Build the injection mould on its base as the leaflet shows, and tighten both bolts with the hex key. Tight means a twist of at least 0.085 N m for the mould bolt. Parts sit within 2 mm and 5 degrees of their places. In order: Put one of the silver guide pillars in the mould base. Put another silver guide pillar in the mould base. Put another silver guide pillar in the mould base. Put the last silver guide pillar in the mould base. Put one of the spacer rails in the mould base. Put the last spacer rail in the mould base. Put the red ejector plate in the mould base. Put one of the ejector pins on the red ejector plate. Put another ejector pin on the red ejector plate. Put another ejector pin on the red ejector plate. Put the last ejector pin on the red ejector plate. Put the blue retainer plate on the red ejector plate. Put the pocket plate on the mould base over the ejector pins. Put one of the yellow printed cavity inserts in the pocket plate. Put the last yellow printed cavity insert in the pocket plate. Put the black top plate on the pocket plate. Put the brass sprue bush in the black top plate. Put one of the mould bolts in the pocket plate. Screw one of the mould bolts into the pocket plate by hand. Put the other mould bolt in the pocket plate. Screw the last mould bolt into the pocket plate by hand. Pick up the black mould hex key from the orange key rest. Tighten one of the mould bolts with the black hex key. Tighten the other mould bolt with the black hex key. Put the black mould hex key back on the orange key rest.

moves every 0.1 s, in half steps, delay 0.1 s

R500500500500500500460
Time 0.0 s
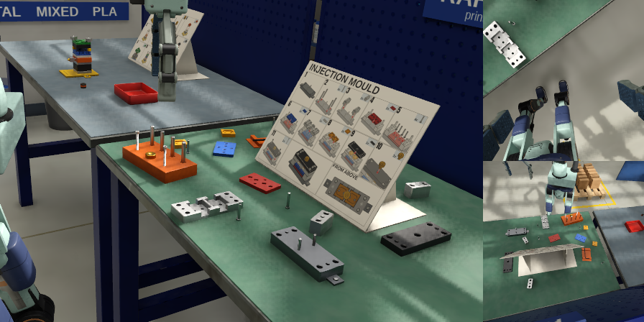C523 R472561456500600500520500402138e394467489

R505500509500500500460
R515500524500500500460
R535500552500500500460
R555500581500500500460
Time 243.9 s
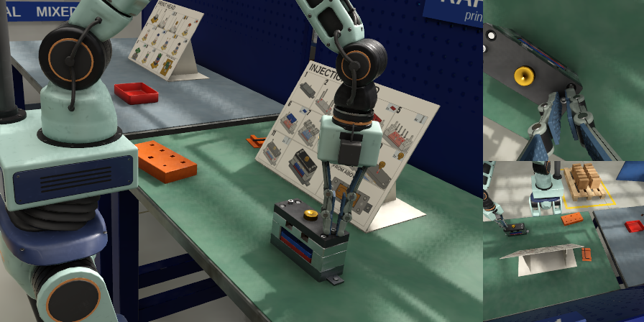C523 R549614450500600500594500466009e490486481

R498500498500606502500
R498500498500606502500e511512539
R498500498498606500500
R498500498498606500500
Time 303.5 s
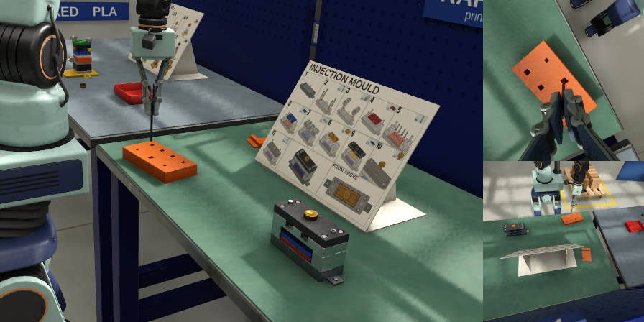C523 R450602559500600497402500479004e420473506

R467532537502526500500
R486522516
R499510504502504502500
hold
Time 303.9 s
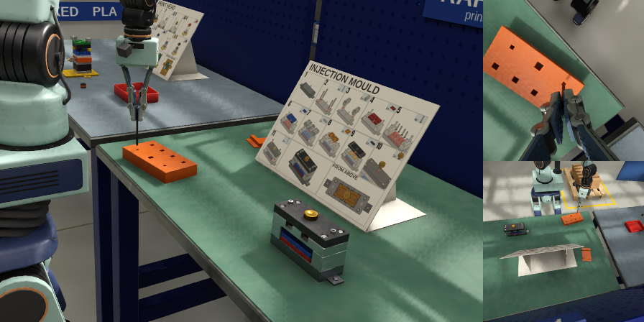C523 R444609566500600497400500494004e418476512

hold
hold
R502502500
R502508502
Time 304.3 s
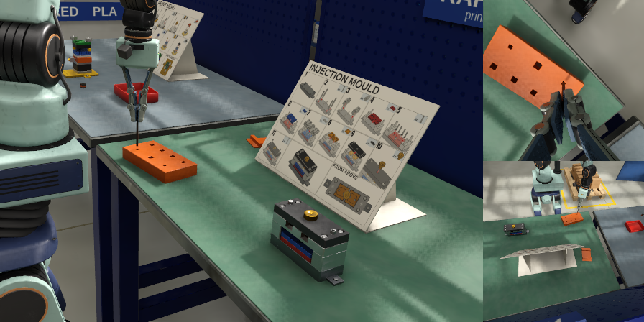C523 R444609566500600498400500495004e419475512

R500510502
R500512500
R500512498
R500512500
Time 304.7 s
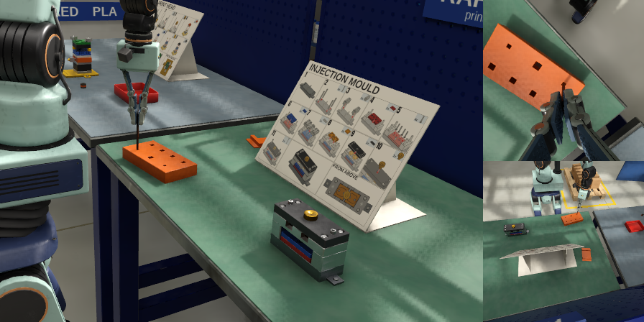C523 R444611566500600498400500495004e419477514

R500510500
R500510500
R500510500
R500512500
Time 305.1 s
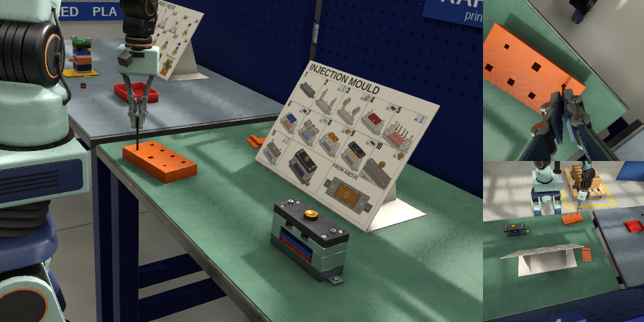C523 R444614566500600498400499495004e419477516

R500512500
R500512500
R500510500
R500510500
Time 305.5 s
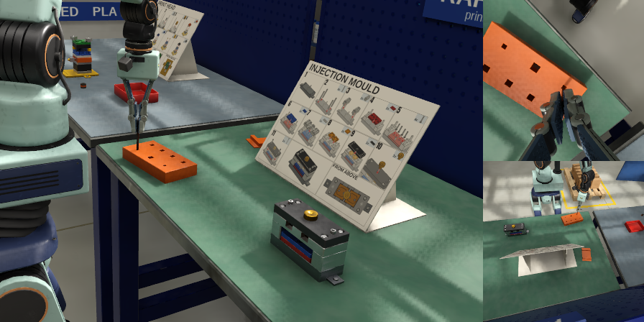C523 R444616566500600498400500495004e420479518

R500510500
R500510500
R500508500
R500500500
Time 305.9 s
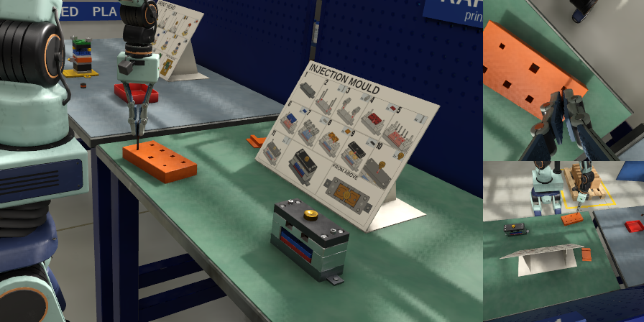C523 R444618566500600498400500495004e420479519

hold
hold
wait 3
R500500500500500500516
hold
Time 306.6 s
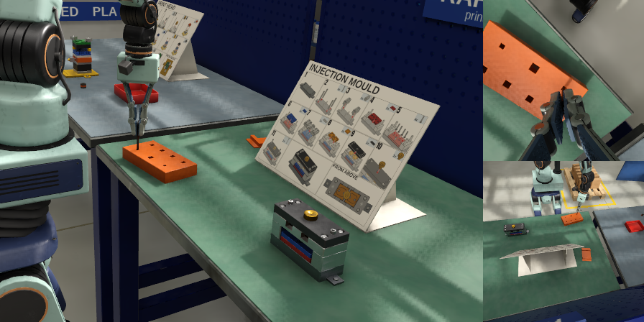C523 R444618566500600498400499495004e420479518

hold
hold
hold
hold
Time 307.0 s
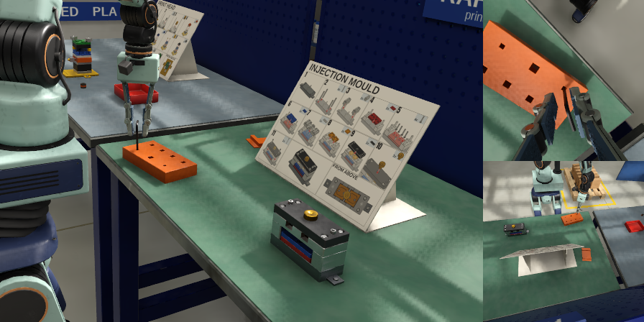C523 R444618566500600498400499495022e420479518

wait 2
R500490500
R500478500
R498460500500498498500
R498448500499494494500
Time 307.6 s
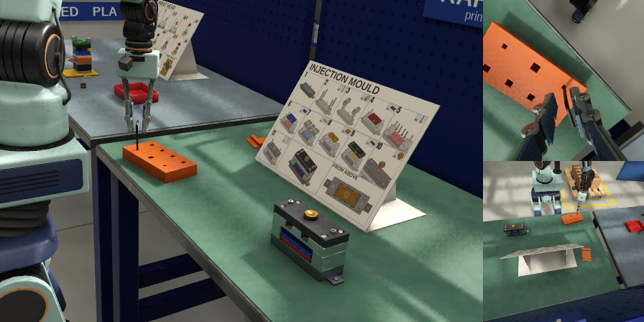C523 R444613566500600498400500494022e419477515

R494456501498480486500
R488470500495466476504
R482486498493454465500
R480496499493446459500
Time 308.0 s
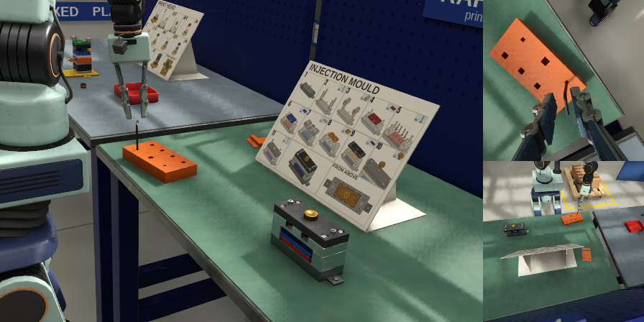C523 R442606566518598497406516471026e410474510

R478500499488444457500
R478500499482444456500e404518509
R480500501480446454500e380532510
R480502499476450455500e372544507
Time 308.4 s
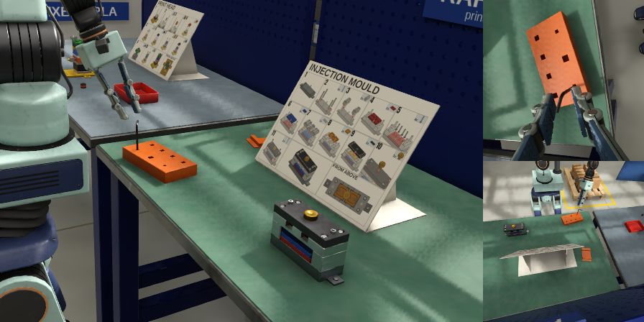C523 R437606566550587500435537433026e391477511

R482508498472454457500e370560509
R484516500470458458500e391564516
R488526500468460458500e421568529
R490532499466464458500e442570538
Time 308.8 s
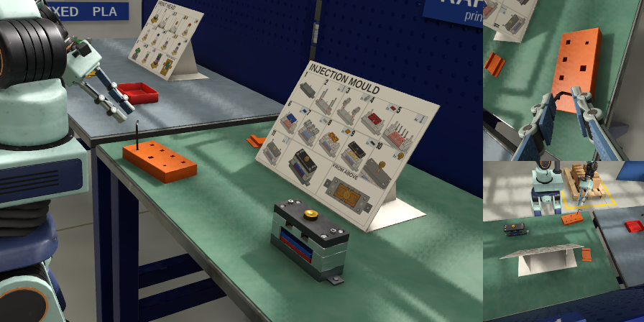C523 R433609565574567503473533410026e368491515

R490532499462468459500e453574544
R490532499463472461500e460578546
R492532499463476463500e465580543
R494530499465480466500e468578534
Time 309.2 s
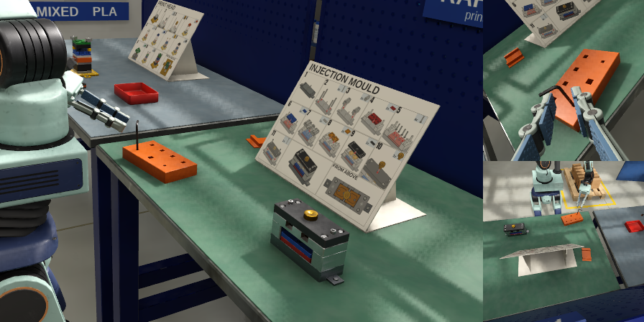C523 R431616566591542505501509400026e358508524

R496524499475486475500
R496516501486492486500
hold
hold
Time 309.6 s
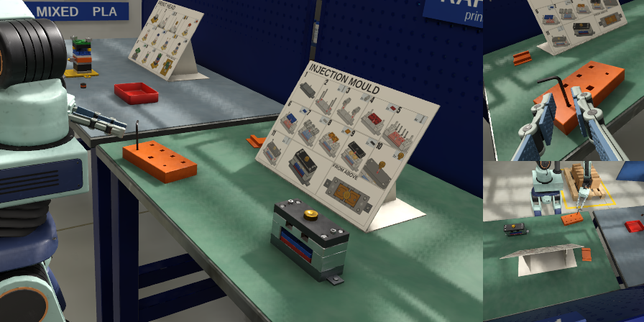C523 R430620566595531507509496400026e354518527

hold
R508502501
R518504502
R533508502498502502500
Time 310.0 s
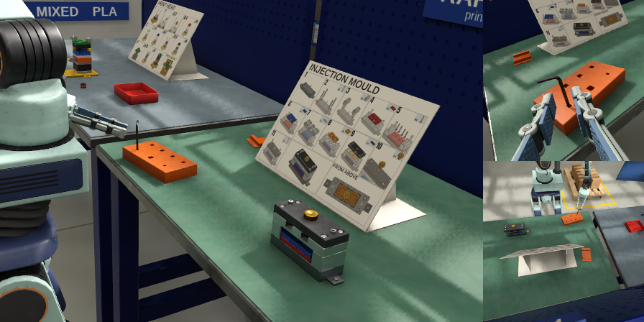C523 R432620566595531507508496400026e354518528

R541512503
R537512503
R523508503
R510502501
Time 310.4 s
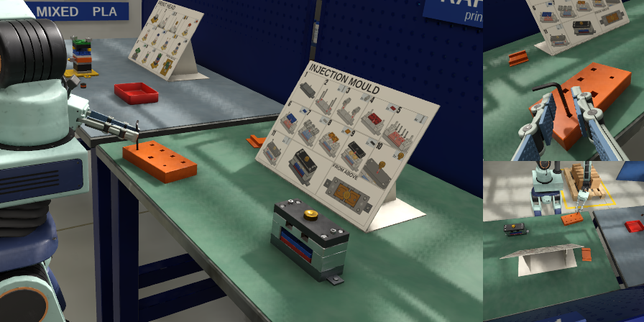C523 R439622566595532506508495400026e356520531

hold
R500500500
R500500500500500500474
hold
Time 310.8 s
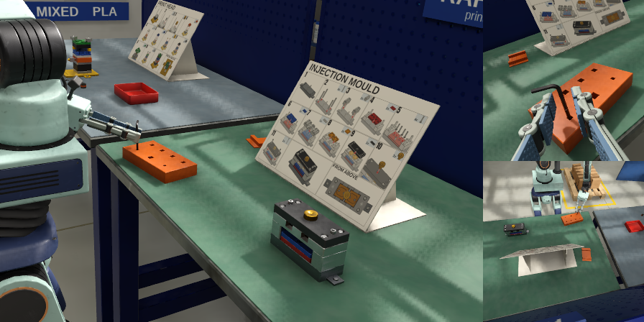C523 R440622566595532506508495400024e357520531

hold
hold
hold
hold
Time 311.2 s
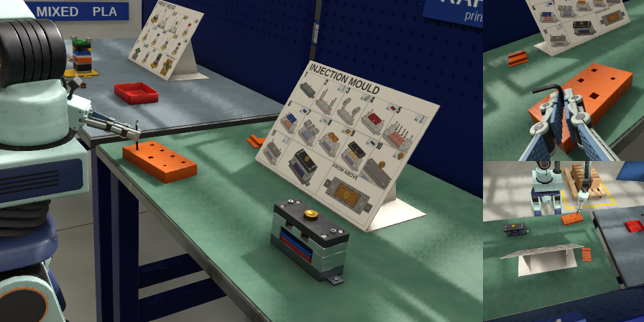C523 R440622566595532506508495400005e357520531

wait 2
R500492500
R498480502
R498462502
R500452502499500504500
R503454504494498513500
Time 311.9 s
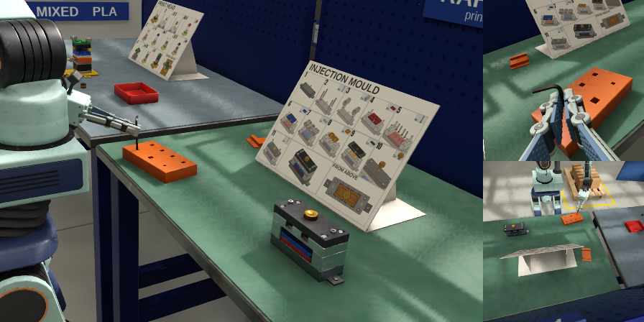C523 R440616567594533506508495400005e359512528

R507462505489498524500
R511476507483498537500
R515488506478500545500
R515494508476498550500
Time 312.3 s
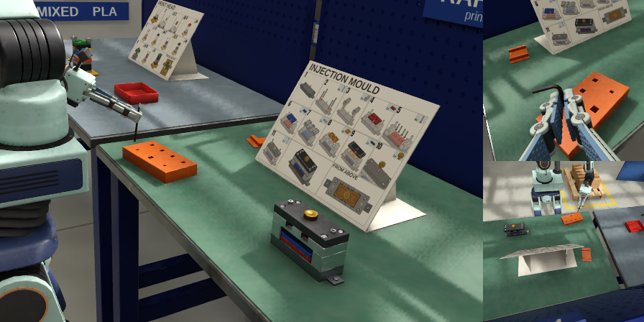C523 R441609568585553503511487402005e376493524

R515494508479496551500
R515496508481494551500
R517498508481492553500
R517500510483490553500
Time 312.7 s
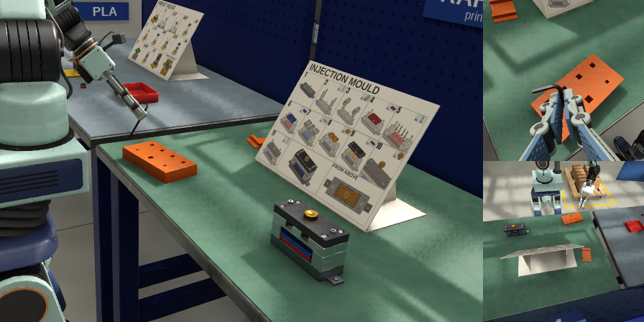C523 R445608569559581494521478405005e400481520

R519502510485490554500
R519502510487490554500
R517502508487488554500
R517502508489486556500
